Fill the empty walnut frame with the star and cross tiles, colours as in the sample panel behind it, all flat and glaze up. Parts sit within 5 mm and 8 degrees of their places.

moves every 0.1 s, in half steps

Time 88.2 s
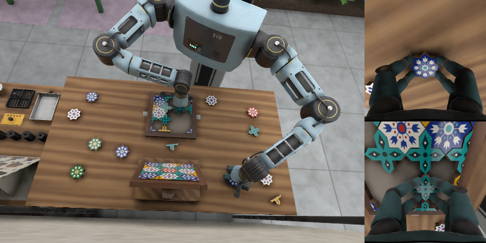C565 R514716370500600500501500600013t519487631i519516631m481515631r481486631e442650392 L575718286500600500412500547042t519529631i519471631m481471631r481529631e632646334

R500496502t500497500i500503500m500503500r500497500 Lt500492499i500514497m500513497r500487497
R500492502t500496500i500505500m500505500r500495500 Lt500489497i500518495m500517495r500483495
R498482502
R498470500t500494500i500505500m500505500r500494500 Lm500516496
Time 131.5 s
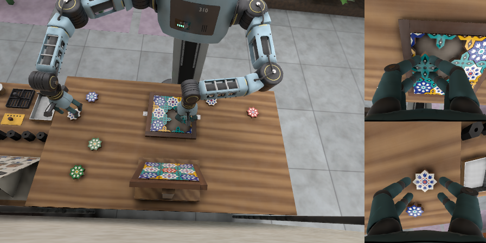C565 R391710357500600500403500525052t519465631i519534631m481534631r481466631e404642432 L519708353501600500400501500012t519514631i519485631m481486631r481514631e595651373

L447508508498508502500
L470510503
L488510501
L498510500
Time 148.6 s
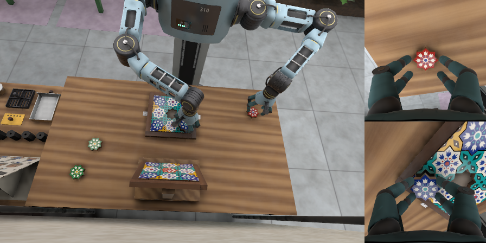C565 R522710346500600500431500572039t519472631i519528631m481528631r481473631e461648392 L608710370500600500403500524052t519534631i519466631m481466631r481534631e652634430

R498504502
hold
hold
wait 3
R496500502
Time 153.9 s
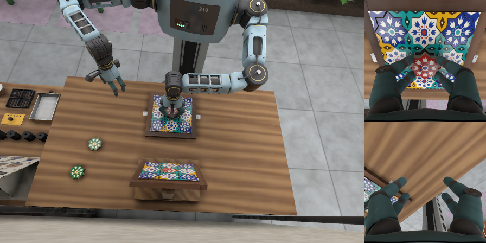C565 R440690380500600500432500573070t519457631i519543631m481543631r481458631e400637445 L505710362500600500400500503039t519527630i519472631m481472631r481527631e581652372

L502506500
R500500502 L502504500
hold
hold
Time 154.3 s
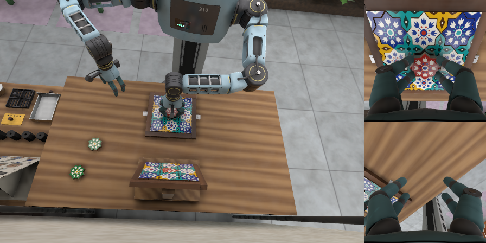C565 R440690380500600500432500573070t519457631i519543631m481543631r481458631e400637445 L505711362500600500400500503039t519527630i519472631m481472631r481527631e581653373

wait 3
R504498502 L504500502
R506498501 L506500501
hold
hold
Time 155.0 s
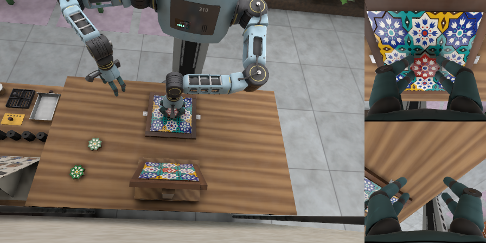C565 R440690380500600500432500573070t519457631i519543631m481543631r481458631e400638445 L506711362500600500400500503039t519527630i519472631m481472631r481527631e582653373

hold
L502498502
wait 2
L502502502
L502504502
L502506502
L502508502
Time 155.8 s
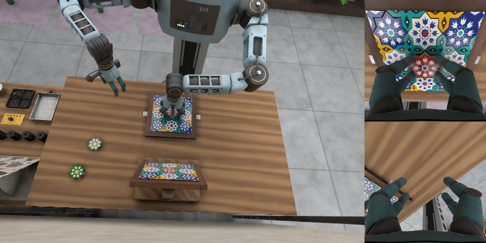C565 R440690380500600500432500573070t519457631i519543631m481543631r481458631e400638445 L506712362500600500400500503039t519527630i519472631m481472631r481527631e582653373

L502508502
L502506502
L504504502
L504504502
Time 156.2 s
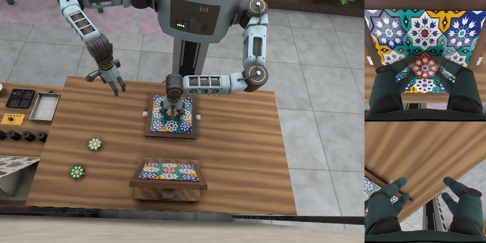C565 R440690380500600500432500573070t519457631i519543631m481543631r481458631e400638445 L506713362500600500400500503039t519527630i519472631m481472631r481527631e582654373

hold
Lt500495499i500509498m500509498r500491498
Lt500499500i500501500m500501500r500499500
L502496502t500502500i500498500m500498500r500502500
L502494502t500504500i500496500m500496500r500504500
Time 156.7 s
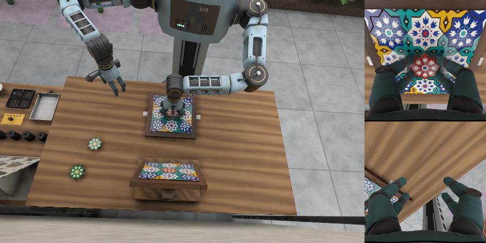C565 R440690380500600500432500573070t519457631i519543631m481543631r481458631e400638445 L506713362500600500400500503042t519528631i519471631m481471631r481528631e582654373

L502488502t500504500i500496500m500496500r500504500
L502478502
L506464501500496500500t500510500i500491500m500491500r500510500
L512454501500486500500t500521500i500479500m500479500r500521500
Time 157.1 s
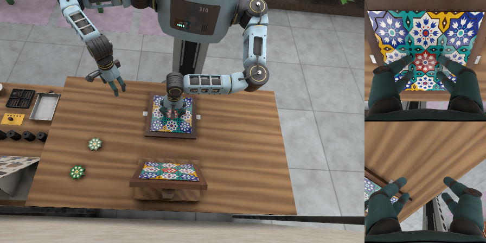C565 R440690380500600500432500573070t519457631i519543631m481543631r481458631e400638445 L506710362500600500400500502052t519534631i519466631m481466631r481533631e582653372

L528444501500468500500i500481500m500481500r500520500
L550434500500446500500
L572424500500422500500
L591418500502402498500
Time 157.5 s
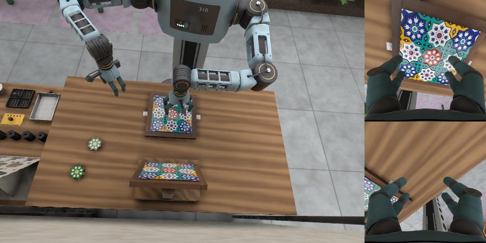C565 R440690380500600500432500573070t519457631i519543631m481543631r481458631e400638445 L513699362499600499404499474088t519552631i519448631m481448631r481552631e590649372

L600418498502390498500
L604422498502384498500
R502498502 L602428498502386498500e589460520
L597434501502394498500e581452523
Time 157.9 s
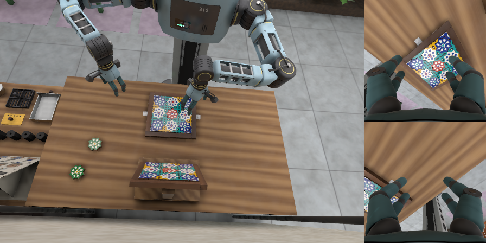C565 R440690380500600500432500573070t519457631i519543631m481543631r481458631e400638445 L530685361499600499441499419089t519553631i519447631m481447631r481553631e605644374

L583442500502408498500
L566454500502426498500
L548466500502446500500
L530480501502466500500
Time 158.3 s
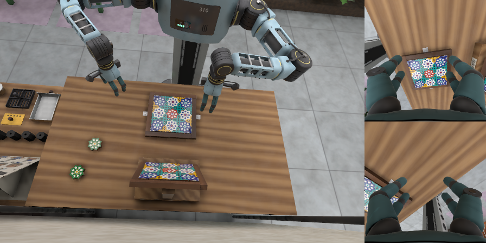C565 R441690380500600500432500573070t519457631i519543631m481543631r481458631e400638445 L543677361500600499486499401089t519553631i519447631m481447631r481553631e616638378

L518488502502480500500
L512492501502488498500
L510494501500492498500
L506494501500494500500
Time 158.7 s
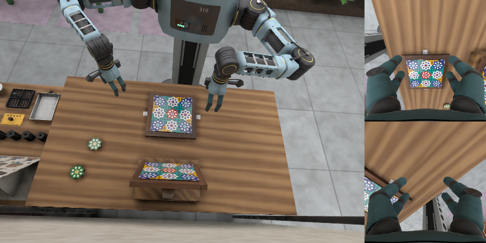C565 R441690380500600500432500573070t519457631i519543631m481543631r481458631e400638445 L545675361500600500496500400089t519553631i519447631m481447631r481553631e618638379

L504496502500496500500
hold
hold
hold
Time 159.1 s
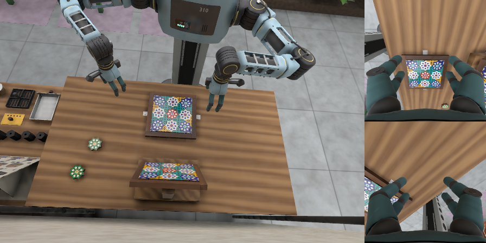C565 R441690380500600500432500573070t519457631i519543631m481543631r481458631e400638445 L546675361500600500497500400089t519553631i519447631m481447631r481553631e618638379

hold
hold
hold
hold
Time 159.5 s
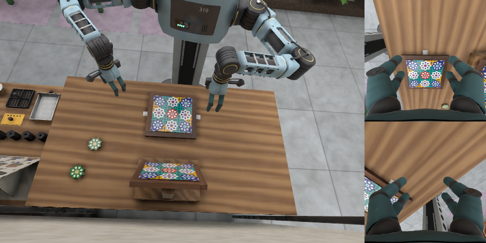C565 R441690380500600500432500573070t519457631i519543631m481543631r481458631e400638445 L546675361500600500497500400089t519553631i519447631m481447631r481553631e618638379

hold
hold
hold
hold
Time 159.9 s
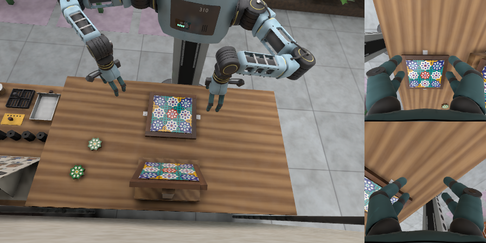C565 R441690380500600500432500573070t519457631i519543631m481543631r481458631e400638445 L546675361500600500497500400089t519553631i519447631m481447631r481553631e618638379

done
